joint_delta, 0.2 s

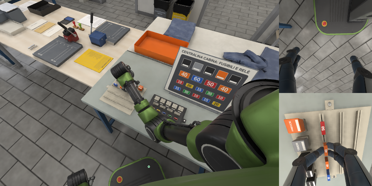R joints -15 22 91 -31 -95 -123, 602 -133 848, -5 7 -100, -65 76 9, 2, tips 0 -10 144, 12 10 146, -12 10 147. L joints 10 -38 111 -12 -108 -16, 130 254 630, 4 2 -100, -99 11 -4, 126, tips 0 75 145, 12 -74 147, -12 -74 147. Torso joints 572. Base. Head -21 56. Camera 98 -25 1566, 52 -20 -83, -35 -94 0

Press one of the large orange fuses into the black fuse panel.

R502508537497462475498t500526485i500477488m500478488 B500500500 E500500
